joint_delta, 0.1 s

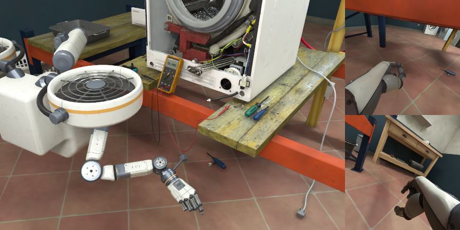R joints -47 6 59 115 -22 -64 91, 0 -616 299, -3 -52 -85, -44 -76 48, 25, tips 15 19 124, 15 75 125, 7 43 74, -10 40 66, -22 39 59. L joints -20 53 -45 130 -39 -36 126, 298 71 256, 26 -67 -69, -95 -29 -8, 0, tips 33 -78 94, 28 -110 122, 6 -40 64, -10 -38 59, -22 -38 55. Torso joints 17. Camera -779 -915 1238, 75 39 -53, 47 -88 1

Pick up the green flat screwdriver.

R517507570529554446506501t500500500i500500500m500500500r500500500l500500500 Lt500500501i500500500m500500500r500501500l500500500
